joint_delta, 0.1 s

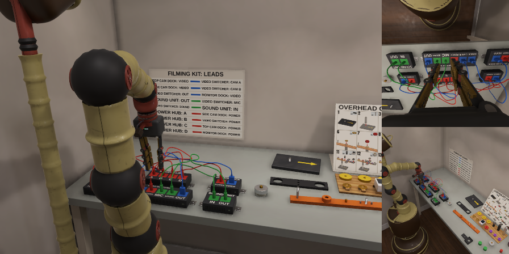R joints -22 -25 8 128 -2 61 15, 334 113 994, 14 2 -99, -13 99 0, 31. Torso joints 19. Base. Camera -564 -446 1489, 86 40 -33, 41 -91 -4

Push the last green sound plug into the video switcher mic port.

R495488488485485499514536
